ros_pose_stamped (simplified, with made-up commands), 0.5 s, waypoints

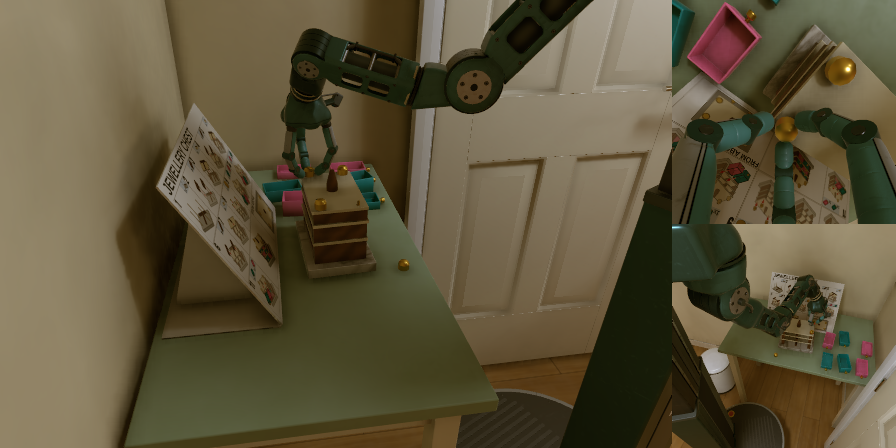R 466 329 955, 0 0 -100, -97 25 0, 24, tips 0 -19 151, 18 10 152, -19 11 153. Base. Camera -321 776 1331, 73 -48 -49, -55 -83 -1
pose: {position: {x: 0.4662, y: 0.3289, z: 0.9546}, orientation: {x: 0.614, y: -0.789, z: 0.000, w: 0.003}}
gripper: {position: 0.0244}
thumb: {thumb_x: 0.0000, thumb_y: -0.0195, thumb_z: 0.1514}
index: {index_x: 0.0176, index_y: 0.0102, index_z: 0.1519}
middle: {middle_x: -0.0188, middle_y: 0.0109, middle_z: 0.1525}
base: {forward: 0.0000, left: 0.0000, turn_left: 0.000}

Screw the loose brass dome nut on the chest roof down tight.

pose: {position: {x: 0.4640, y: 0.3289, z: 0.9519}, orientation: {x: 0.848, y: -0.530, z: 0.000, w: 0.002}}
gripper: {position: 0.0171}
thumb: {thumb_x: 0.0000, thumb_y: -0.0170, thumb_z: 0.1524}
index: {index_x: 0.0149, index_y: 0.0084, index_z: 0.1529}
middle: {middle_x: -0.0142, middle_y: 0.0081, middle_z: 0.1526}
base: {forward: -0.0001, left: 0.0000, turn_left: 0.000}
